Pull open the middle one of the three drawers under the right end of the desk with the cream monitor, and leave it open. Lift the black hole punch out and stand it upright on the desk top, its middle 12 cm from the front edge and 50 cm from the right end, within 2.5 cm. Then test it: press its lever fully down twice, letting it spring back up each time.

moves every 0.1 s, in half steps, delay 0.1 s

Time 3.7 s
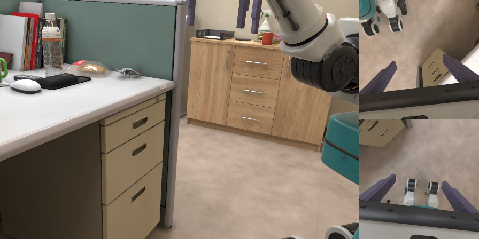C519 R570514503500600500594500534128e639474487 L520510457500600500406500466128e515464385

hold
L489510502500490500500
L475524503500474498500
L462540506503456497500
L452552512507440495500
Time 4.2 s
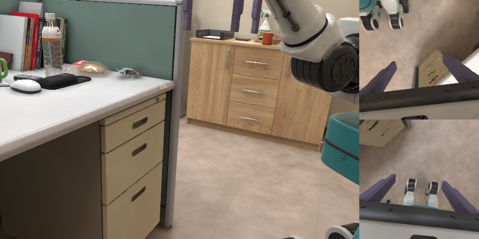C519 R570514503500600500594500534128e639474487 L516514457501600500411501453128e514465385

L456558521512430490500
L465560529516426485500
L475558540519426480500e484526480
L485556548522428476500e484526480
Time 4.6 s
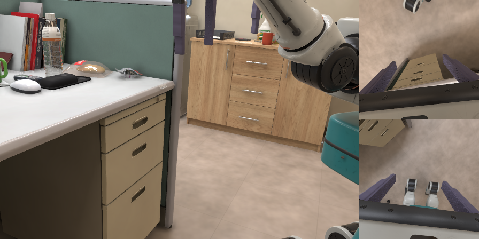C519 R570514503500600500594500534128e639474487 L508527462507599512449514415128e510470381

L492550554523430470500e482530482
L496548554522432466500
L498544557521434462500
L500542557519434459500
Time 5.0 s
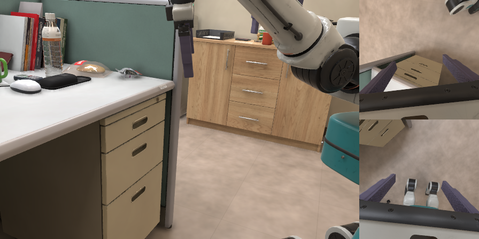C519 R570514503500600500594500534128e639474487 L506538474518592535504534406128e506477377

L500540555518436457500
L500536555519438453500e486530489
L499534553519440451500
L497532551517442449500
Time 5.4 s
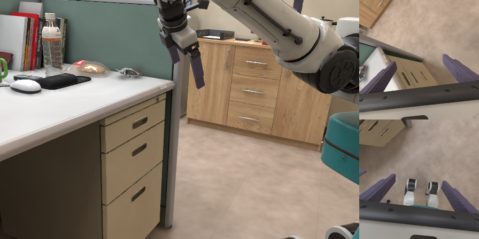C519 R570514503500600500594500534128e639474487 L506547487525578558559535427128e502484375

L494530546515444448500
L493528543516444446500
L489528541516444446500
L486528538514444446500
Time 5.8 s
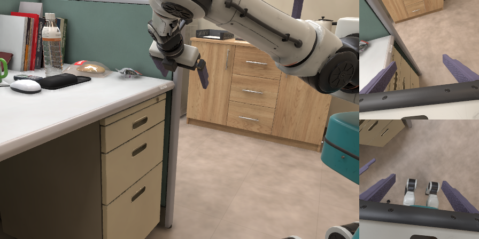C519 R570514503500600500594500534128e639474487 L504554497524559577593509465128e499492373

L484530533514444446500
L481534529512444445500
L480536524512444443500
L479538522512444443500
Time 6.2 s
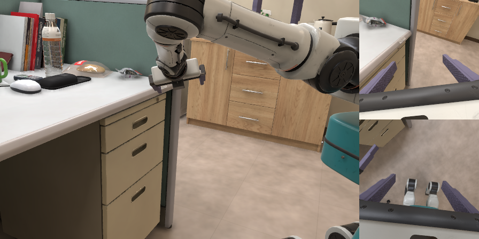C519 R570514503500600500594500534128e639474487 L501561504509543590595469506128e496500374

L479540520512444445500
L478544518512444447500
L477550513512444447500
L476560509512442447500
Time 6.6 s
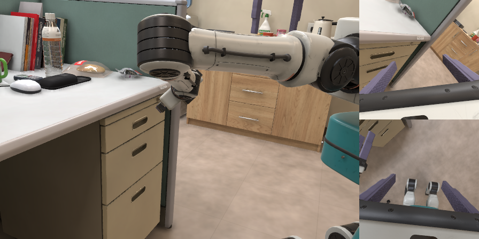C519 R570514503500600500594500534128e639474487 L496570508485535593563431536128e492515377

L481574504511440449500
L485588501508438453500e529654535
L489596502509436459500e549658548
L491598502509436467500
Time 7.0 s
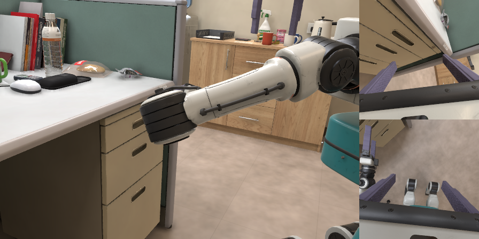C519 R570514503500600500594500534128e639474487 L492588509458539582512413547128e495546382

L492590500509440477500
L492576500511448488500
L491556502513456499500
L489540504511462505500
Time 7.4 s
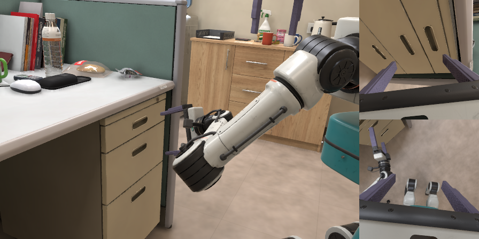C519 R570514503500600500594500534128e639474487 L490606509433541562480409537128e511575394

L487528505514468509500
L485520505515472514500
L485516503517476518500
L485510503518480520500
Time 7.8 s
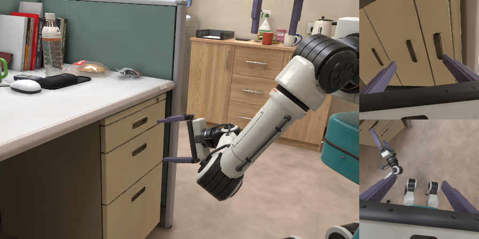C519 R570514503500600500594500534128e639474487 L487612510415525547482404520128e527587406

L487506503521484525500
L487500505524488532500
L490496508527496537500
L496492507526504539500
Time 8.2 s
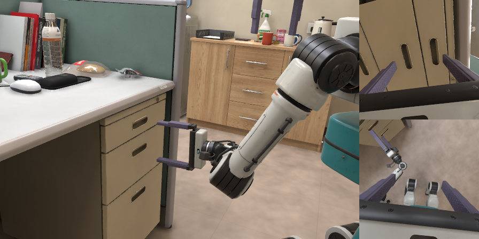C519 R570514503500600500594500534128e639474487 L484613511409501541501400503128e532590412

L490492510520506531500
L474498517512504519500
L468502517506500511500
L473500512503498507500
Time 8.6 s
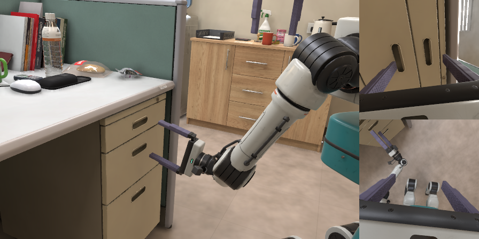C519 R570514503500600500594500534128e639474487 L480612514412476542522403490128e535589421

L484500507
hold
hold
hold
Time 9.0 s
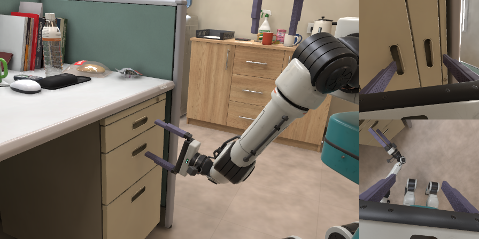C519 R570514503500600500594500534128e639474487 L478612516413474541524403489128e536588425

L489500506
L477498509
L475494513
L475492511
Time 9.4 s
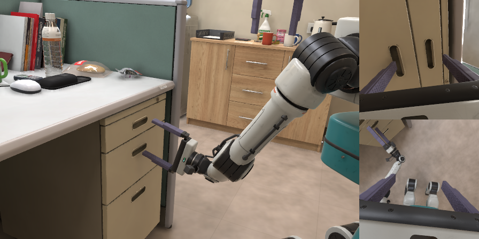C519 R570514503500600500594500534128e639474487 L474611517413474541523403489128e535587427

L475492513
L475492511
L482492508
L486490507
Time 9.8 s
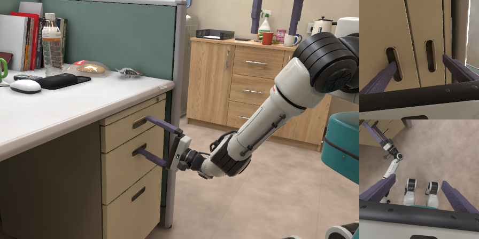C519 R570514503500600500594500534128e639474487 L469609519413474541523403489128e534585429

L493488505
L498486500
L505484497
L514486493
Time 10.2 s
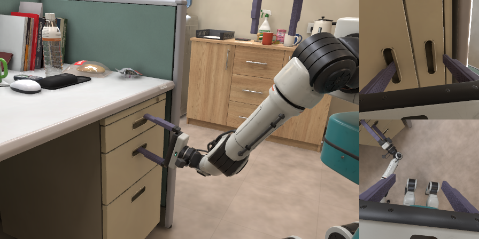C519 R570515503500600500594500534128e639474487 L468608520412476542522403490128e532585429

L527486488
L539486482
L548486476
L555486473
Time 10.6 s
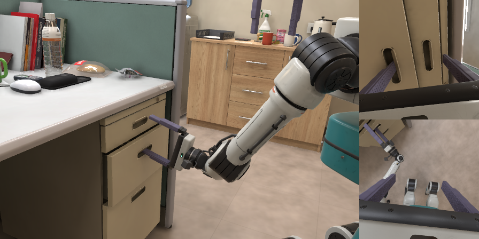C519 R570515503500600500594500534128e639474487 L474608517412476542521403490128e533586425

L559486472503500505500
L557486472
L546486477
L532488485
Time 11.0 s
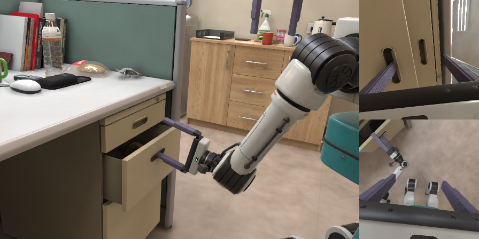C519 R570515503500600500594500534128e639474487 L487608511412477542521403490128e535590417

L518496492
L511506494
L509508496
L514512493
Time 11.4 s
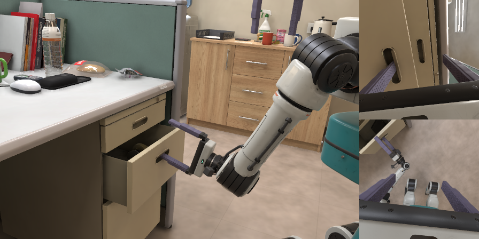C519 R570514503500600500594500534128e639474487 L490609509413474541523403489128e537591416

L523514489e503504497
L528514486
L528512486
L530512486
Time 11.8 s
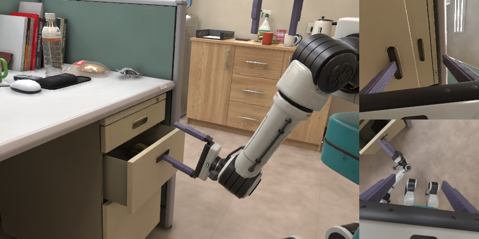C519 R570514503500600500594500534128e639474487 L495610507413474541523403488128e538592416

L520508492
hold
hold
hold
L498496502495500493492
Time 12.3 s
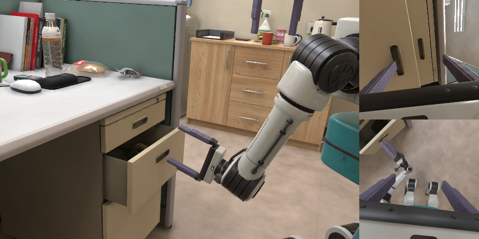C519 R570514503500600500594500534128e639474487 L498612506413474541523403489128e540593415

L493492503491500484471
L489488502486500472500
L487484505482500461460
L484484509476500450465
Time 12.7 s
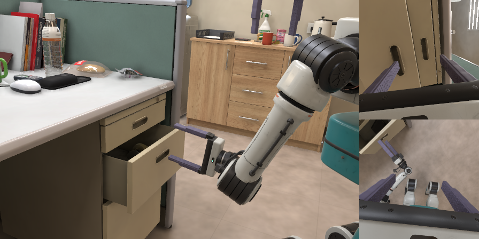C519 R570514503500600500594500534128e639474487 L497610506410492543507400497102e537592410

L479486510473500445478
L475496513474500443500
L472508514472500443500e475482531
L473520512472500443500e472478543
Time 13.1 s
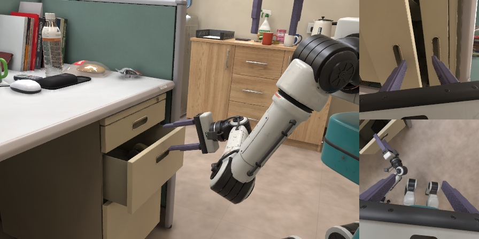C519 R570514503500600500594500534128e639474487 L491608509416539539465408516070e532590408

L472530508473500445500
L480538498475500447500
L493538486478500450500
L514534472480500459500
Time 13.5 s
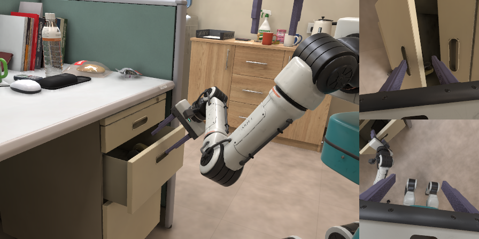C519 R570514503500600500594500534128e639474487 L486615509440575528432434532070e527586417

L537528461485500468500
L561516454489500475500
L582510444488500479500
L593512439488500481500
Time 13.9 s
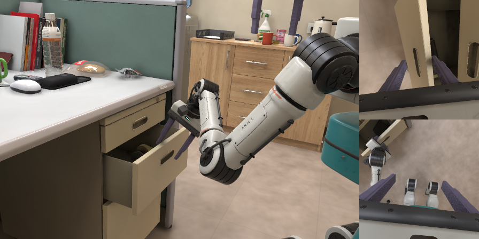C519 R570514503500600500594500534128e639474487 L495618501459589521420454538071e526585418

L595508441489500483500
L597506439489498483500
L596502443491498484500e509508479
L589500448491500484500e445474478
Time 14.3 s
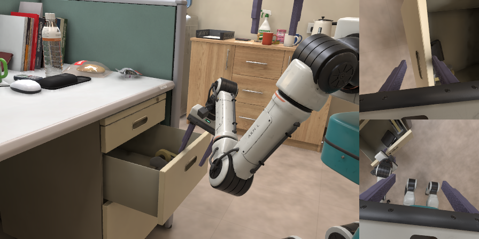C519 R570514503500600500594500534128e639474487 L516618489470594515415467540070e532589413

L581500450491500486500e414452483
L574500451490498488500e430454493
L574500453491498486500e455466498
L562502462492500488500e473478500
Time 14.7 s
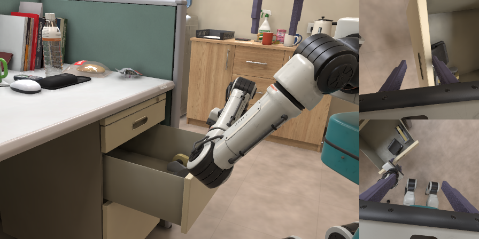C519 R570514503500600500594500534128e639474487 L533618479479597510412476542070e519582410

L543502473496500491500e484488499
L522504484497500493500e492494498
hold
hold
